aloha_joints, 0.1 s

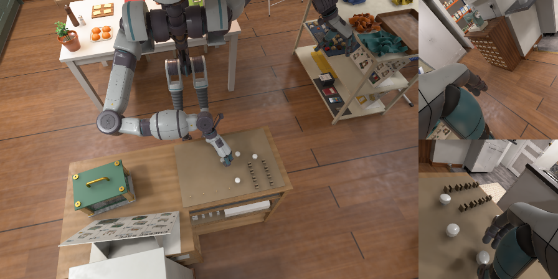R joints 84 23 -88 112 30 -73 64, 597 153 57, 0 0 -100, 87 49 0, 41, tips 21 27 153, 34 88 155, 9 89 155. L joints 88 136 -64 128 74 -72 69, 267 739 409, 0 1 -100, -38 -92 -1, 119, tips 22 14 152, 30 -130 154, 6 -130 154. Torso joints 490. Base. Camera 1173 57 1210, -52 3 -86, 12 99 -4
[1.545, 2.374, -1.108, 2.230, 1.294, -1.259, 1.207, 1.00, 0.022, 0.014, 0.152, 0.030, -0.130, 0.154, 0.006, -0.130, 0.154, 1.462, 0.397, -1.532, 1.949, 0.524, -1.273, 1.113, 0.34, 0.021, 0.027, 0.153, 0.034, 0.088, 0.155, 0.009, 0.089, 0.155, 0.490, 0.000, 0.000, 0.000]

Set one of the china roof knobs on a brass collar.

[1.545, 2.374, -1.108, 2.230, 1.294, -1.259, 1.206, 1.00, 0.022, 0.014, 0.152, 0.030, -0.130, 0.154, 0.006, -0.130, 0.154, 1.440, 0.397, -1.539, 1.935, 0.496, -1.254, 1.113, 0.34, 0.022, 0.027, 0.153, 0.034, 0.088, 0.154, 0.010, 0.089, 0.154, 0.490, 0.000, 0.000, 0.000]
